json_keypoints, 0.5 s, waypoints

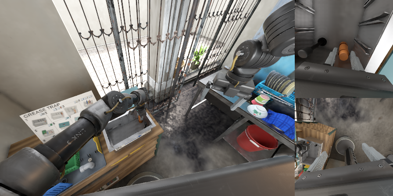R 359 -351 461, 0 0 -100, -58 -81 0, 110. L 571 -20 83, -2 5 -100, 93 37 0, 41. Base. Camera 128 -12 798, 66 -10 -74, -15 -99 0
{"right": {"points": [359.3, -351.4, 581.2, 396.7, -298.5, 461.1, 321.0, -404.1, 461.2]}, "left": {"points": [572.6, -26.1, 203.1, 598.8, -8.6, 83.4, 542.6, -31.2, 83.2]}, "base": [0.0, 0.0, 0.000]}

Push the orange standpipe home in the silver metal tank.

{"right": {"points": [359.4, -351.4, 580.9, 396.9, -298.5, 460.8, 321.1, -404.1, 461.0]}, "left": {"points": [570.2, -21.2, 208.4, 597.9, -9.5, 88.3, 541.8, -32.5, 88.5]}}
